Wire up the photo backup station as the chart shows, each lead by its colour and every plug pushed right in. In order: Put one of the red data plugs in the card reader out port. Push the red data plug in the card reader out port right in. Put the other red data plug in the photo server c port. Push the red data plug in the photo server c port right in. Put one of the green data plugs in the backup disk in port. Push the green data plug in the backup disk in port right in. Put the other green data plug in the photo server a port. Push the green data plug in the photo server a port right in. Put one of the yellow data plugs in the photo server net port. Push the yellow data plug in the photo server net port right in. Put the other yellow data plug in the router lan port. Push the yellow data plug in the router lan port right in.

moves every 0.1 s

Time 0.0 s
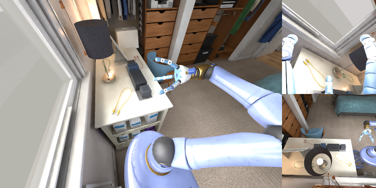C549 R518571337401507491489475596142t500418647i571541647m429541647e587559262

hold
R500500501t500506500i495497500m505497500
R501501504t500512500i490494500m510494500
R501502504t500511500i490494500m510494500
R501501502t500509499i491495499m509495499
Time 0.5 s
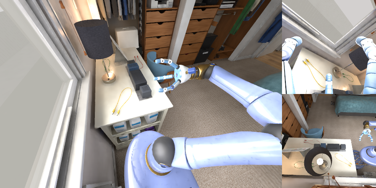C549 R518571338401507491489475596126t500429647i562535647m438535647e587559263

Rt500506500i491495500m509495500
Rt500505500i490495500m510495500
Rt500506500i490494500m510494500
Rt500507500i490494500m510494500
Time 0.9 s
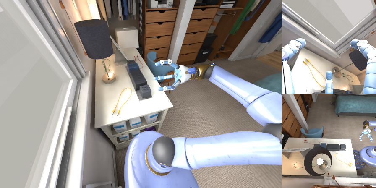C549 R518571338401507491489475596105t500436647i550529647m450529647e587559263

Rt500508500i490494500m510494500
Rt500508500i490494500m510494500
R500500501502501499500t500508500i490494500m510494500
R499501502507503495500t500508500i490494500m510494500
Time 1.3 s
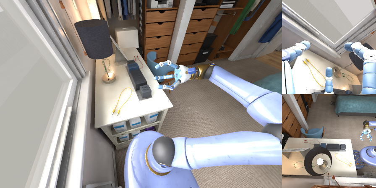C549 R518571338401508491490474596080t500446647i539522647m461522647e587559263

R499503504513505489500t500509500i489494500m511494500e488488489
R500504508520507483500t500510500i489494500m511494500e480482484
R502506512527509478500t500512500i489494500m511494500e473478480
R505508517532508471500t500512500i489494500m511494500e465475478
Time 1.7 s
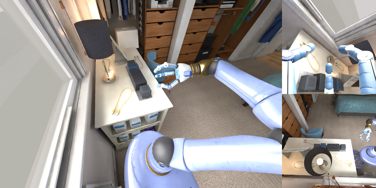C549 R518573341404526503491455589056t500456647i528516647m472516647e580553256

R510510523536506464500t500512500i495497500m505497500e457472480
R516512529537503457500t500513500i495497500m505497500e450472485
R522512533536498451500t500513500e443472491
R527512537533493446500t500504498i493496497m507496497e440474501
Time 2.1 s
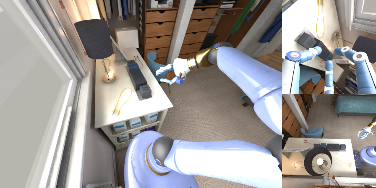C549 R526580355436568537453428551031t500474647i519511647m481511647e559541250

R533512541528487442500t500511495i482490491m518490491e441476511
R536513544521481439500t500502499i498499499m502499499e444480522
R536515545514476440500t500509498i493496497m507496497e450485532
R536518546508472442500t500512496i490494494m510494494e458491539
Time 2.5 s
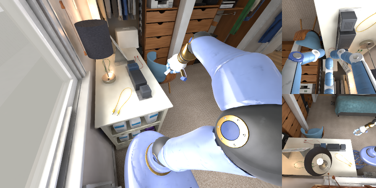C549 R540585372484583554405472516013t500481644i510506643m490506643e536532259

R534522545502471447500t500498502i508504503m492504503e469496543
R531526544497470452500i511506505m489506505e480499546
R528530541494469457500e489502546
R524532536493470465500e497505541
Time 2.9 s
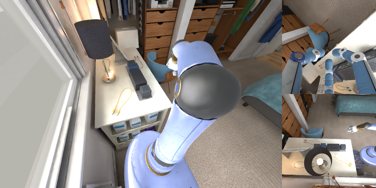C549 R554596391521579557415543471020t500481646i515509645m485508645e526532279

R520532530493473472500e504507536
R516530525493476477500e508507530
R511525519495481483500e509506523
R508519513497486488500
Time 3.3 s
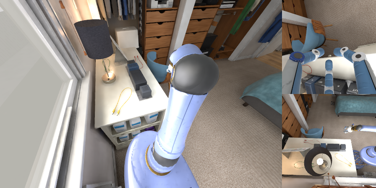C549 R562610405529575559458565437025t500479646i518510646m482510646e529535292

R505512507498491493500
R502505503499495497500
hold
hold
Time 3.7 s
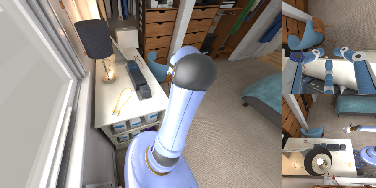C549 R564614407529575560468567433025t500479646i518510646m482510646e530536295

hold
B500498500
B500494501
B499488503
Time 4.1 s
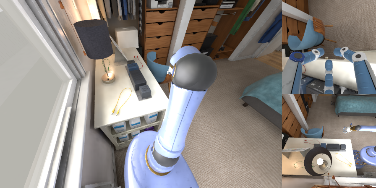C549 R564613407529574560468567433025t500479646i518510646m482510646e530536295

B499481505
B499475506
B498469507
R500500500 B498464508
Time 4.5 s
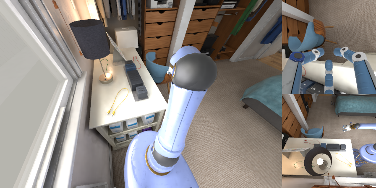C549 R564613407529574560468567433025t500479646i518510646m482510646e529536295

B498459510
B498455511
B497451511
B497447512
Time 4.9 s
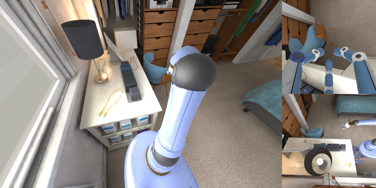C549 R563613407529574560468567433025t500479646i518510646m482510646e527536294

B497445513
B498443513
B497443513
B497442514
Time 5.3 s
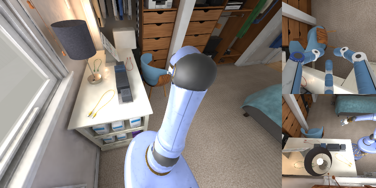C549 R564613407529574560468567433025t500479646i518510646m482510646e527536294

B497442514
B498444513
B497445512
B497447512
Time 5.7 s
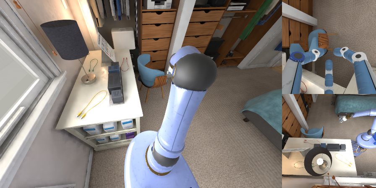C549 R564613407529574560468567433025t500479646i518510646m482510646e530536295

B498452511
B498455510
B498459509
B498464508
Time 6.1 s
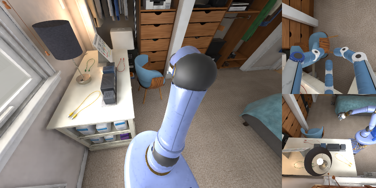C549 R563613407529575560468567433025t500479646i518510646m482510646e528536295

B498470507
B498476506
B499482505
B500488503
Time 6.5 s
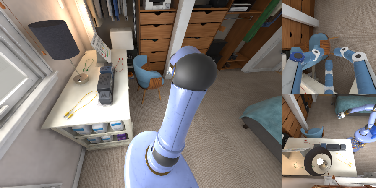C549 R564613407529575560468567433025t500479646i518510646m482510646e529536295

B500494501
B501494505
B504488515
B507479527
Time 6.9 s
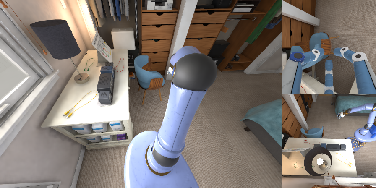C549 R564613407529574560468567433025t500479646i518510646m482510646e530536295

B510470539
B514461550
B517454560
B520447568
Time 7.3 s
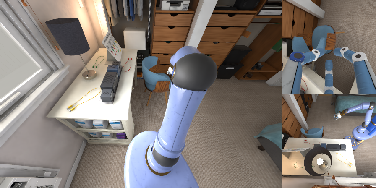C549 R563613407529574560468567433025t500479646i518510646m482510646e529536293

B521444573
B523440577
B523439578
B523440577
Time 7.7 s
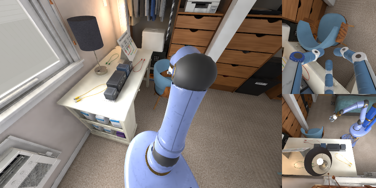C549 R563613407529574560468567433025t500479646i518510646m482510646e530536295

B522442575
B521446570
B518451562
B515458553
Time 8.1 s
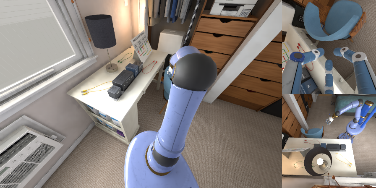C549 R564613407529575560468567433025t500479646i518510646m482510646e530536295

B511467543
B508475532
B505485519
B502493508
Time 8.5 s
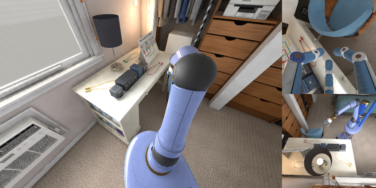C549 R563614407529575560468567433025t500479646i518510646m482510646e530536295

B502493507
B504485514
B506475523
B508466532
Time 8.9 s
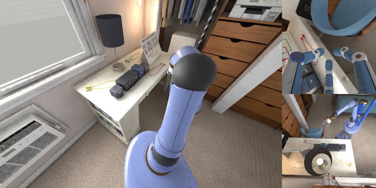C549 R564613407529574560468567433025t500479646i518510646m482510646e529536294

B511459541
B514451548
B516444554
B516440558
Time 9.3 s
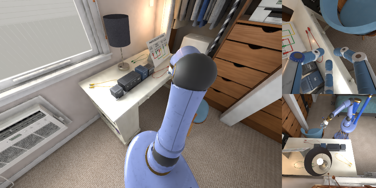C549 R564613407529574560468567433025t500479646i518510646m482510646e528536293

B518437562
B519434565
B519434564
B518434563
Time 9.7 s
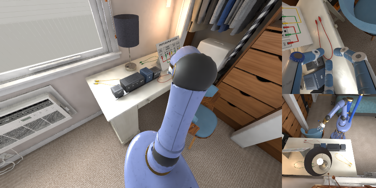C549 R564613407529574560468567433025t500479646i518510646m482510646e528536293

B518436562
B517441558
B515447552
B512453545
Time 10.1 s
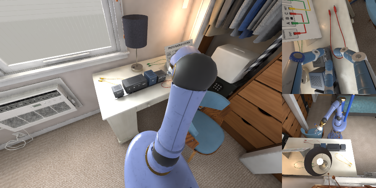C549 R563613407529575560468567433025t500479646i518510646m482510646e528536294

B510461537
B508469530
B506478521
B503488511
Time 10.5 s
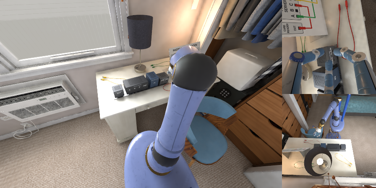C549 R564613407529575560468567433025t500479646i518510646m482510646e530536295

hold
hold
hold
hold
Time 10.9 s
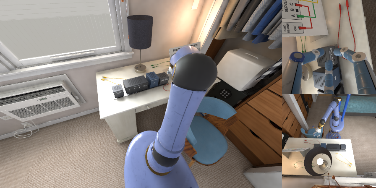C549 R564613407529574560468567433025t500479646i518510646m482510646e530536295

hold
R507501503501504499500
R515504508502509498500
R522509512503514497500
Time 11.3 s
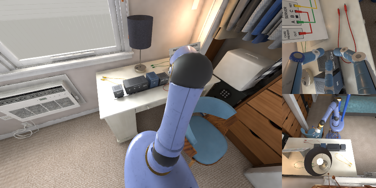C549 R568615409535573559463568437026t500479646i518510646m482510646e530536298

R527514514503517496500
R530518516504518495500
R531521517505519494500
R531523517505519494500
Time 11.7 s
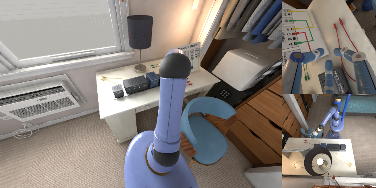C549 R581623416554568551453574452026t500479646i518510646m482510646e525543312

R531525517504519494500
R531529517504519494500
R530532517505518494500
R530535517505518495500
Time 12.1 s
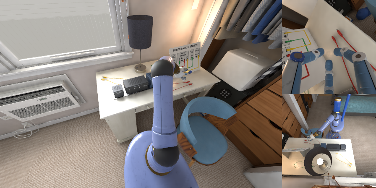C549 R595636422570561537447579470026t500479646i518510646m482510646e521559331

R528537515504516495500
R523534511502510496500
R516526508501505498500
R509514503
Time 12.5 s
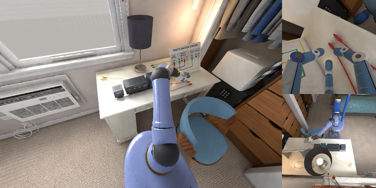C549 R604649427577558528446582479026t500479646i518510646m482510646e523576343

R503505501501500500500
hold
hold
R500500500
R501501500
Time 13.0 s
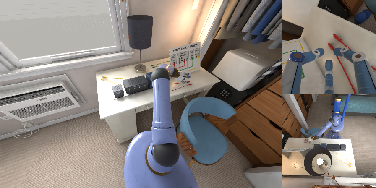C549 R604649427577557529446582480026t500479646i518510646m482510646e523577343

R507505504
R514510509
R520515513
R522517514
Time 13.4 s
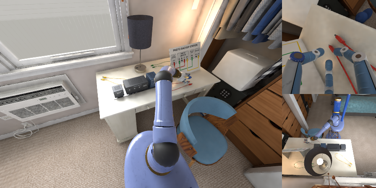C549 R610654431577558529446582480026t500479646i518510646m482510646e529582346

R518517511
R512515507
R506512504
R504509501
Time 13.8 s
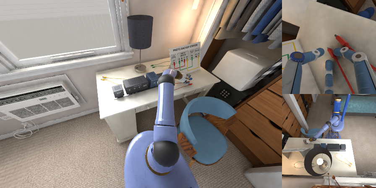C549 R615660434577558529446582480026t500479646i518510646m482510646e534591349

R502505500
hold
R500501500
Rm499502501
Rt500502500i498500500m501501500
R501501499t500504498i495498498m505499498
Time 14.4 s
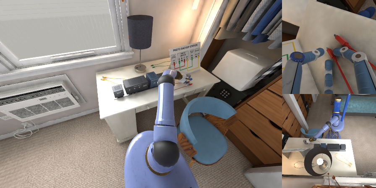C549 R615661434577557529446582480025t500479646i518509646m482509646e534591349

R502501499t500509496i489495495m511495495
Rt500513494i484491491m517492491
Rt500513494i483491490m517491490
Rt500509496i486493492m514493492
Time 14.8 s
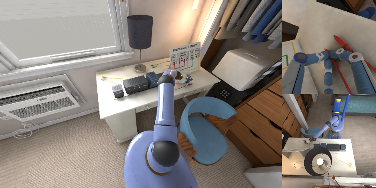C549 R616661434577557529446582480003t500492641i510503642m491503642e535591349

R500500500
hold
Ri486495492
Rm514496492
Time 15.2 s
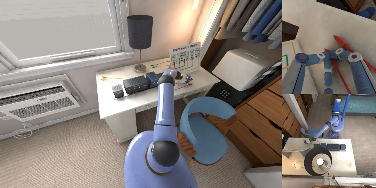C549 R616661434577557529446582480001t500493641i510502642m491502642e535592349

Ri486496492
hold
hold
R499489499500499499500
R495478498499499498500
